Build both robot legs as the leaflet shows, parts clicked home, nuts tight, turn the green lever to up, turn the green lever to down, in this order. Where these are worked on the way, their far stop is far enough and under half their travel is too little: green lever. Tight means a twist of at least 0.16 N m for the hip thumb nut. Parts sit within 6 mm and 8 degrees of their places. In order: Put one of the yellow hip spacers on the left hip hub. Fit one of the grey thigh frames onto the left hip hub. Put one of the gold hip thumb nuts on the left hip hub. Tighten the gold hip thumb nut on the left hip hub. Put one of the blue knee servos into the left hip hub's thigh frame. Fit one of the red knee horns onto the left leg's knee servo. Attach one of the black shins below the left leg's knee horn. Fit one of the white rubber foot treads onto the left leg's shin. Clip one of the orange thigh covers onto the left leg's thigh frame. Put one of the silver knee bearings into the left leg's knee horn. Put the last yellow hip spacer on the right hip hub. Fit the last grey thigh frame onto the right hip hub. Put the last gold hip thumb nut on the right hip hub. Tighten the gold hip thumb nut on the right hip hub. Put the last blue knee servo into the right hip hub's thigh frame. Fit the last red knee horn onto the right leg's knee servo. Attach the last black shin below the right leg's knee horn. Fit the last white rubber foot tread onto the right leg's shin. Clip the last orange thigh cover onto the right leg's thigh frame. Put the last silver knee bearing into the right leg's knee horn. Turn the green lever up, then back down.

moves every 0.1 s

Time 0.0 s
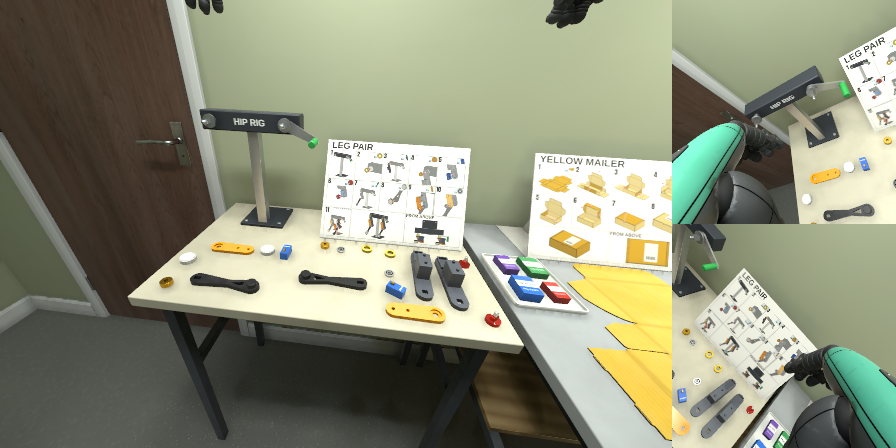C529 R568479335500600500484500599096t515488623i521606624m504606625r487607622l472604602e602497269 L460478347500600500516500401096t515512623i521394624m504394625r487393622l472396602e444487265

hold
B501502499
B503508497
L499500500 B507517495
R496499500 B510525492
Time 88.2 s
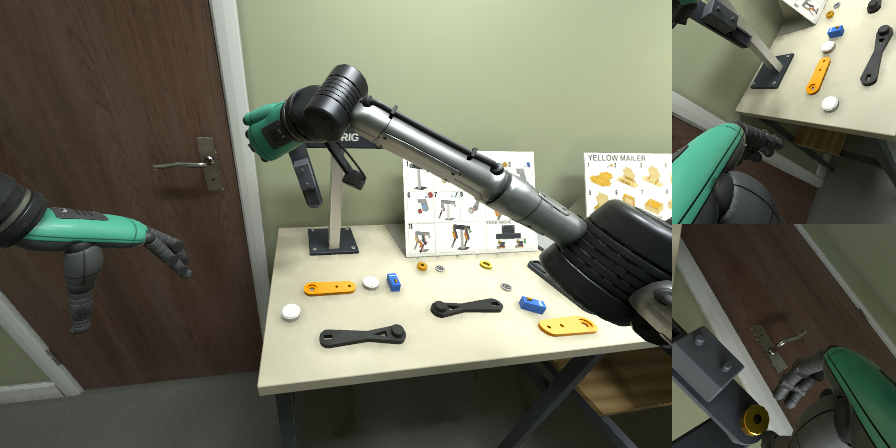C529 R474524378489502599414550490031t515522624i523567625m506568625r490540566l478540559e572535304 L437564315500600500446500416096t515512623i521394624m504394625r487393622l472396602e376533229

R497514499i501502500
R502508499
Rt505504500i501502500
Rt507505500
Rt509506499
R503505500t510507499
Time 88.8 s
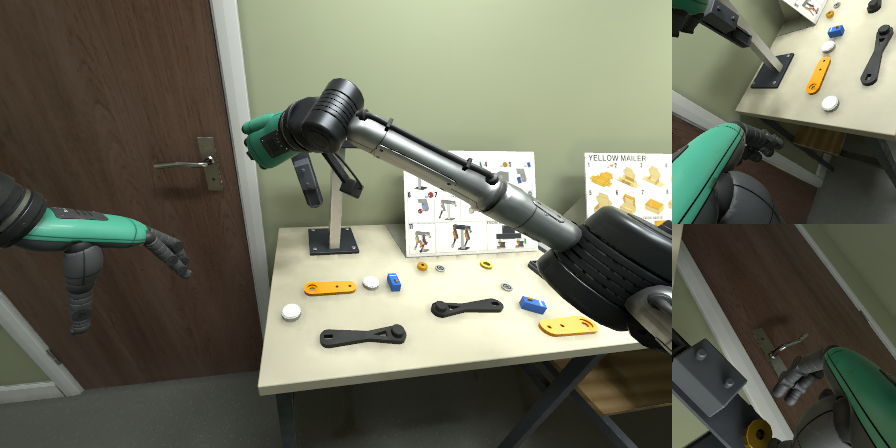C529 R474526378489501599414550490037t509519624i524571625m507571625r490540566l478540559e572537304 L437564315500600500446500416096t515512623i521394624m504394625r487393622l472396602e376533229

R506511501t511508499
R509516501499500500500t512508500
R513519502t516508500
R521514504t520509500
R534503505t525511500
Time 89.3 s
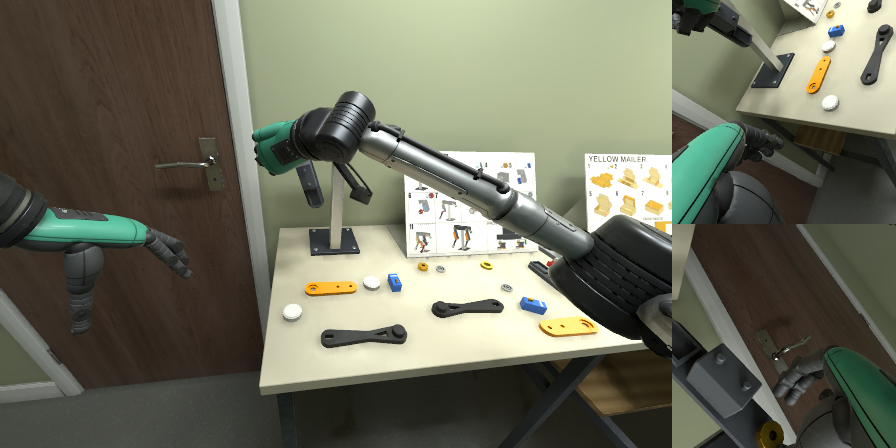C529 R479529378488500599414551490040t504516624i524571625m507571625r490540566l478540559e577539303 L437564316500600500446500416096t515512623i521394624m504394625r487393622l472396602e376533230

R533492505t526515498
R516479502t501502499
R501480500t492495501
R495478499t489494502m498491499
R493478499m497486498
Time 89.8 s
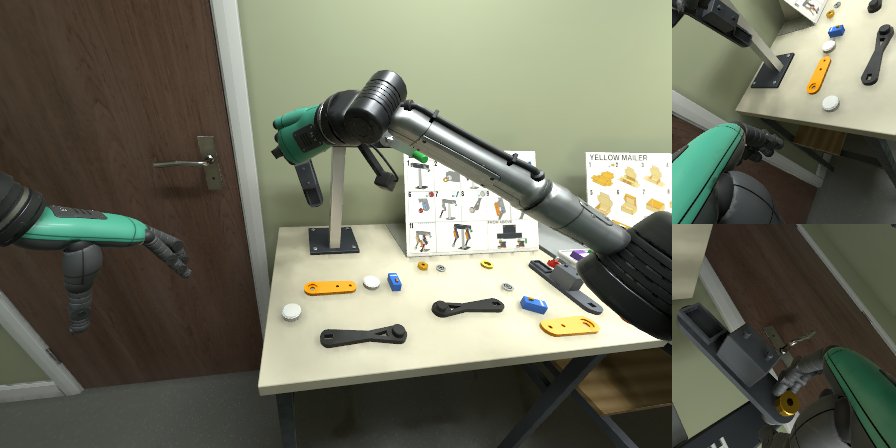C529 R485524378489503599415551489039t518524624i525574626m508581627r490540566l478540559e581537301 L437564315500600500446500416096t515512623i521394624m504394625r487393622l472396602e376533229

R492479499i498496500m498484497
R486488498i497490499m499488497
R474504497i497487499m500499500
R472518497i498490499m500504501
R485520499i500499500m501505501e494506502
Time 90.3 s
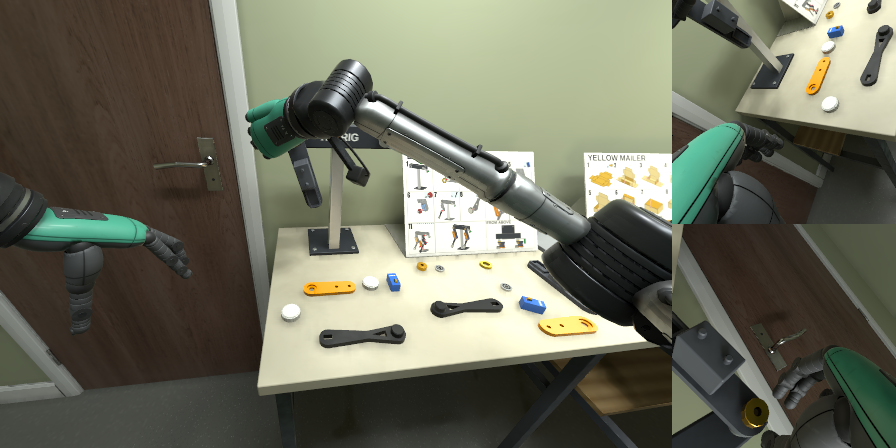C529 R475523378489502599414550490030t515523625i523568625m506568625r490540566l478540559e572536304 L437564315500600500446500416096t515512623i521394624m504394625r487393622l472396602e375533229

R499517500i501502500
R507516500i501504500
R510517501
R512518502t511505500
R520513503t518507500
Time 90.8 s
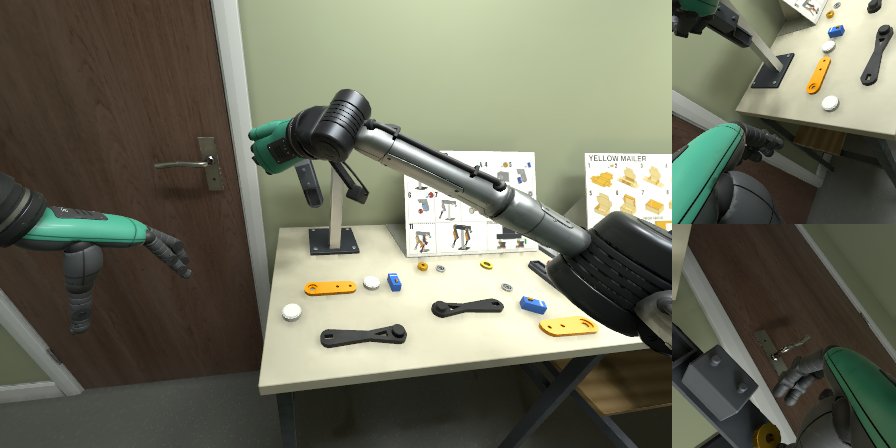C529 R477528378488500599414550490039t498517623i524571625m507571625r490540566l478540559e576539303 L437564315500600500446500416096t515512623i521394624m504394625r487393622l472396602e376533230

R533501505t522509500
R532490506t522514499
R515479502t503503500
R501479499t496498501
R495477499t493497501m498492499
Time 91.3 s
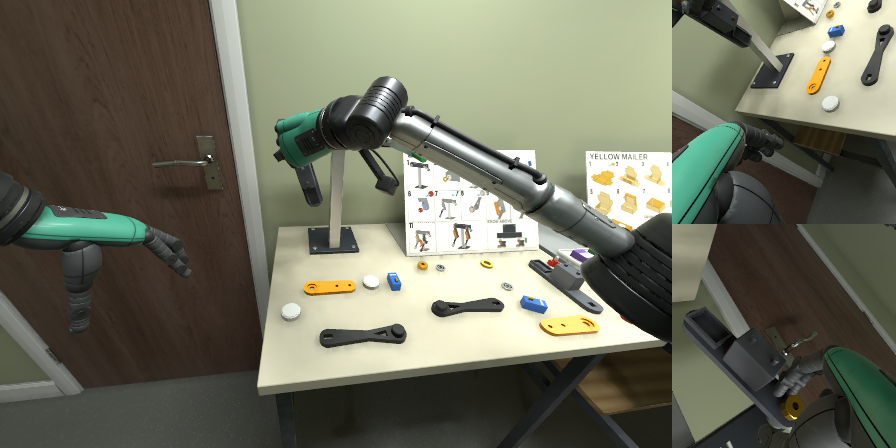C529 R486525378488503599415551489037t519525624i524571625m509581627r490540566l478540559e582537300 L437563315500600500446500416096t515512623i521394624m504394625r487393622l472396602e376533229

R494479499t496498500m497487497
R492480499t498499500i498495500m498485497
R486488499i497489499m499489497
R474504497i497486499m500498500
R472518497i499490499m501503501
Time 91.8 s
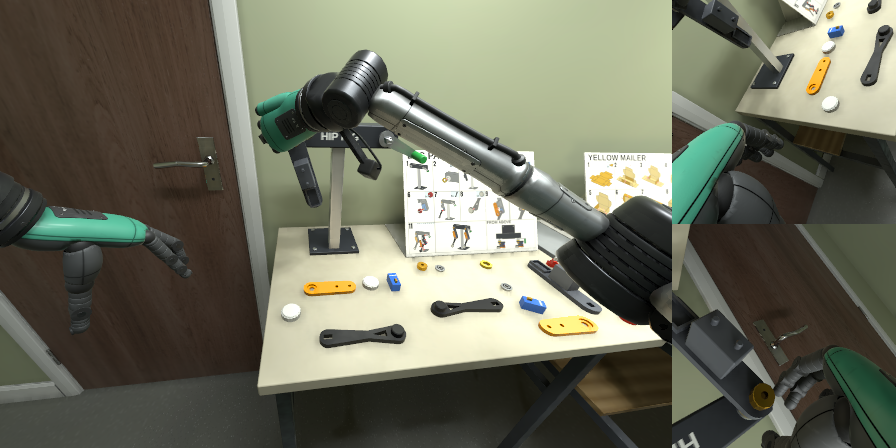C529 R478520378489502599414550489030t515523624i523570625m505566624r490540566l478540559e574534303 L437563315500600500446500416096t515512623i521394624m504394625r487393622l472396602e375533229

R485520498i500499500m501505501
R499517499i501503500e503506500
R507516500e509505498
R509517501t507504500
R512518502t512505500i500501500
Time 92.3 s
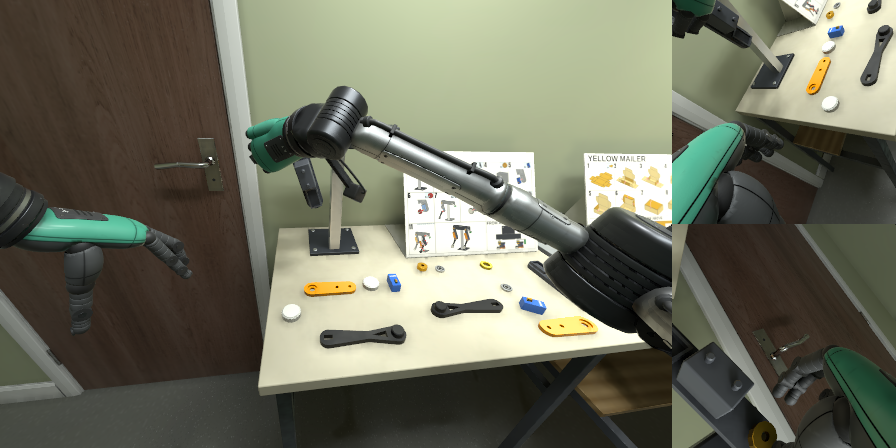C529 R475528378488500599414550490037t502519623i524570625m506571625r490540566l478540559e574538304 L437564316500600500446500416096t515512623i521394624m504394625r487393622l472396602e376533230

R521513503t518507501
R534500507t522509501
R532486511t519508500
R515480506t503501500
R501480500t495498500
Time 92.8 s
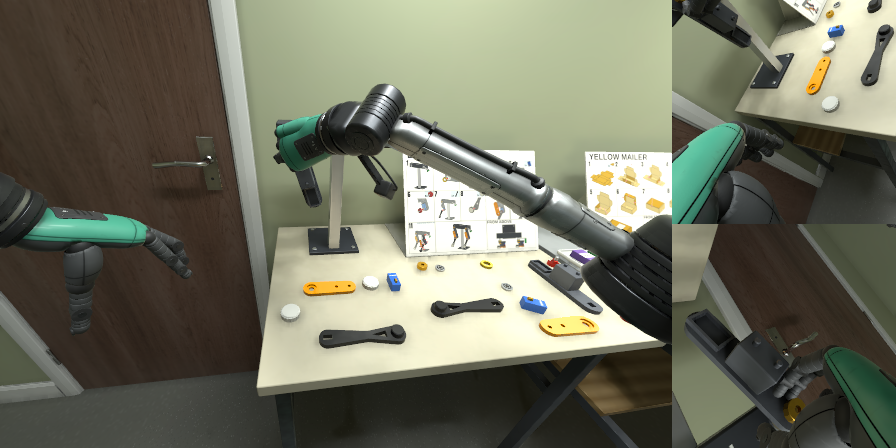C529 R486527379488503599414550489033t523526624i524571625m508578626r490540566l478540559e582537300 L437564315500600500446500416096t515512623i521394624m504394625r487393622l472396602e375533229

R496477499t493497500m498492499
R494478499t495497500m497487498
R493479499m498485498
R486488498i497490499m500489498
R473502496i496486499m500499500
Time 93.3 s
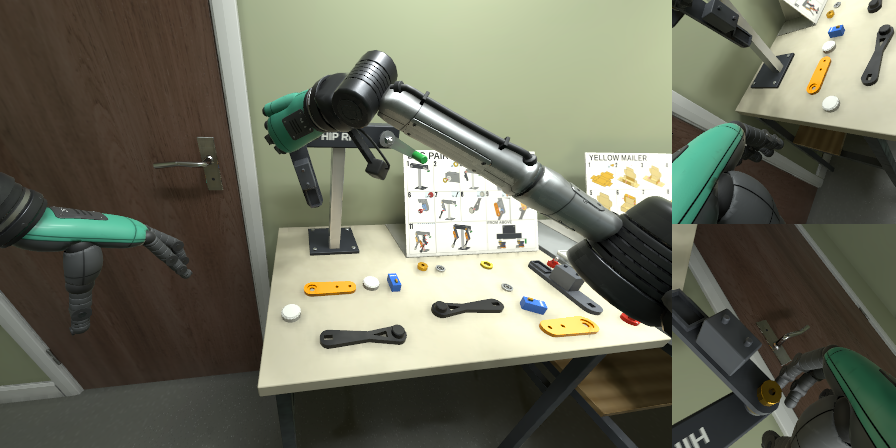C529 R481519378489502599414550489034t515523624i525576626m506567624r490540566l478540559e577534302 L437564315500600500446500416096t515512623i521394624m504394625r487393622l472396602e375533229

R472517496i498489499m501504501
R485520498i500499500
R497515499i501503500
R502508499
Rt505504500
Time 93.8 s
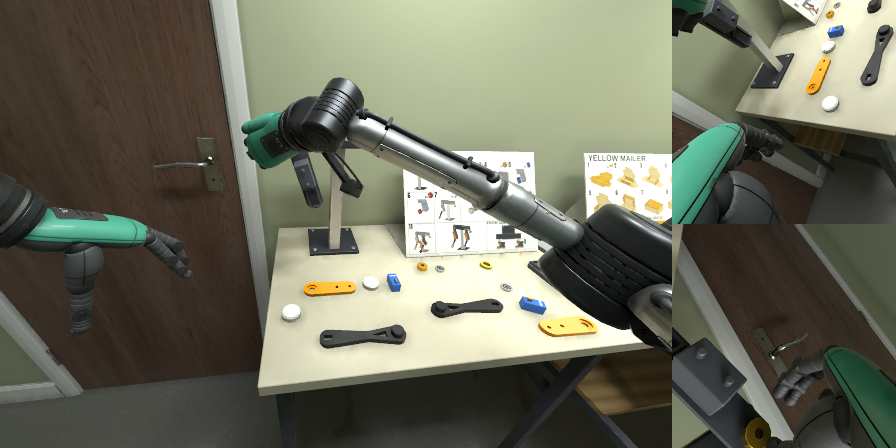C529 R474526378489501599414550490036t509520624i524570625m507570625r490540566l478540559e572537304 L437564315500600500446500416096t515512623i521394624m504394625r487393622l472396602e375533229

Rt507504501
Rt509505501
R503505501t510506500
R506511501t511507500
R509517502t512507499
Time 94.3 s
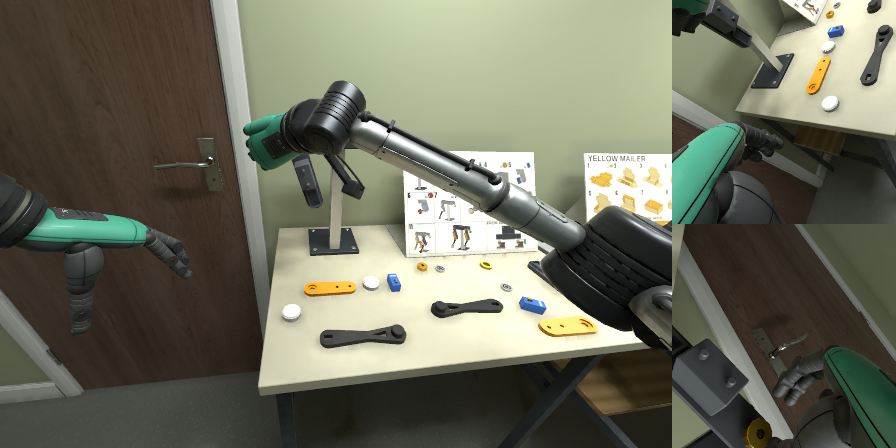C529 R475527378488500599414550490036t507520624i524571625m507570625r490540566l478540559e573537304 L437564316500600500446500416096t515512623i521394624m504394625r487393622l472396602e376533230

R513519503t515507499
R522514505t520509500
R534501510t523509500e526498492
R532489510t520509499
R515480505t500499500
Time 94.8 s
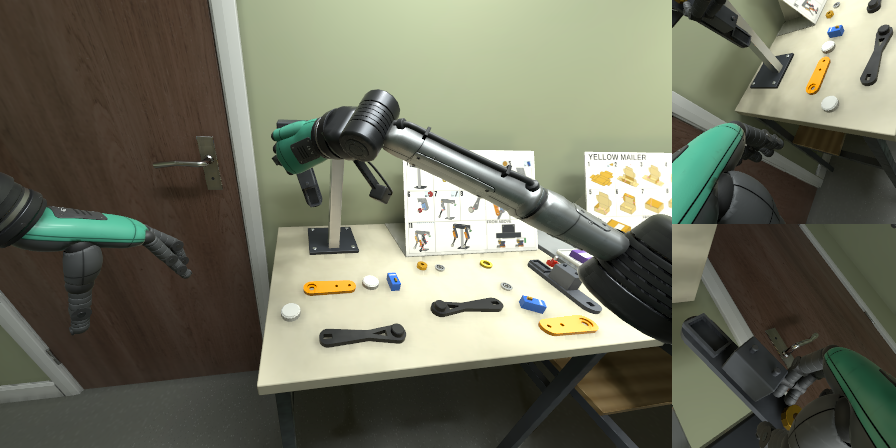C529 R486528378489502599414550489029t525528624i524571625m507573626r490540566l478540559e582537300 L437564315500600500446500416096t515512623i521394624m504394625r487393622l472396602e375533229

R501479499t491495500
R495477498t490495501m498492498
R492476499t494497501m497488498
R490478498m497483496
R488484497m497482496
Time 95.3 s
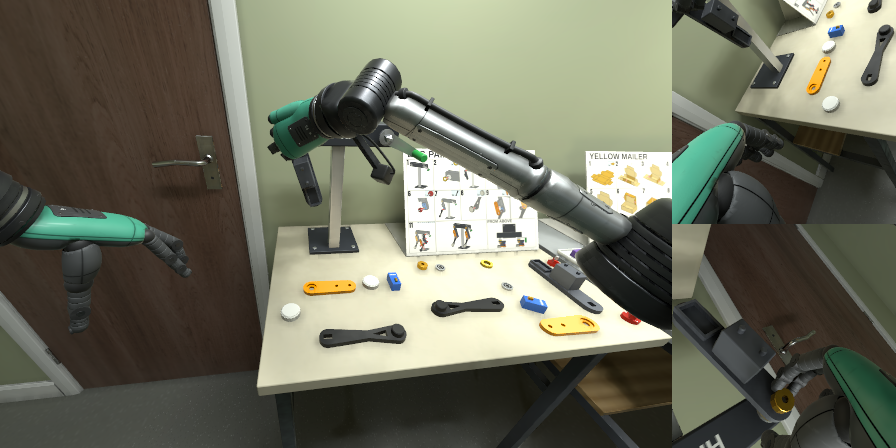C529 R483521378489503599415551489040t516523625i529580626m507576626r490540566l478540559e579533301 L437563315500600500446500416096t515512623i521394624m504394625r487393622l472396602e375533229

R490505497i494489499m498486496
R495522498i496488499m500500501
R499516500m501506502
R500506501i501500500
hold
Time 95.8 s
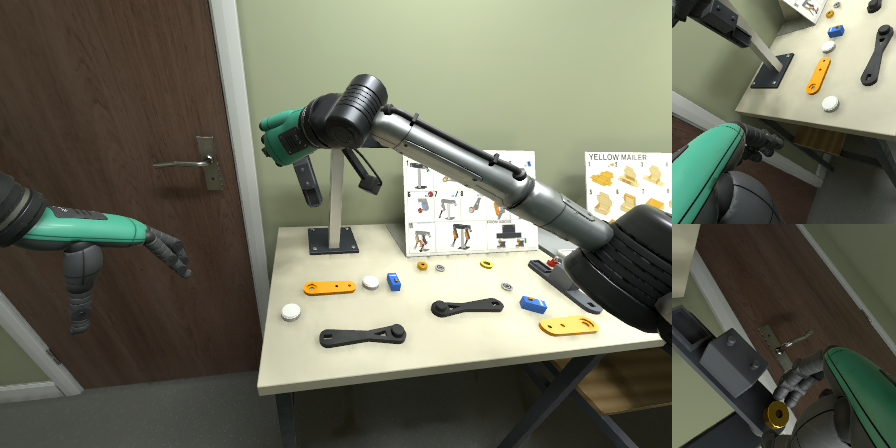C529 R481525378489502599414550490031t515523625i522568625m506569625r490540566l478540559e578536302 L437564315500600500446500416096t515512623i521394624m504394625r487393622l472396602e375533229

Ri501503500
hold
hold
Rt500507499i500496500m500496500
Ri500496500
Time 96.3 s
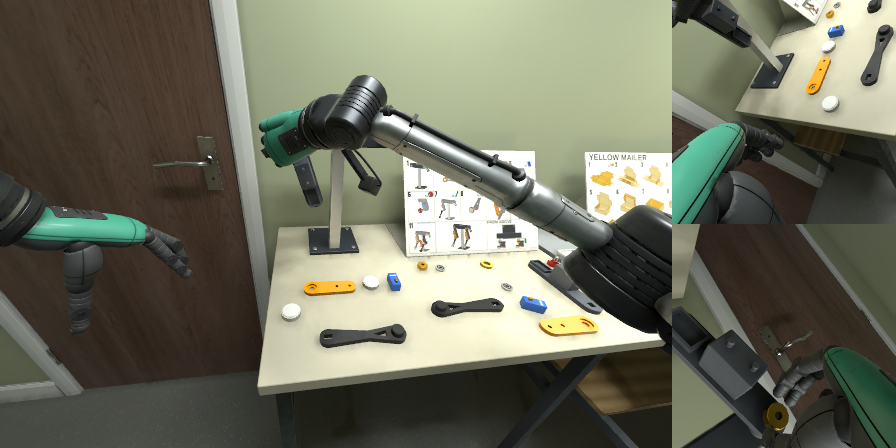C529 R480525378489502599414550490028t515526625i523569625m506568625r490540566l478540559e578536302 L437564315500600500446500416096t515512623i521394624m504394625r487393622l472396602e375533229

Rm500496500
Rt500499500i500496500m500496500
Rt500499500m500496500
Ri500496500m500496500
Ri500496500m500495500
Ri500496500m500495500
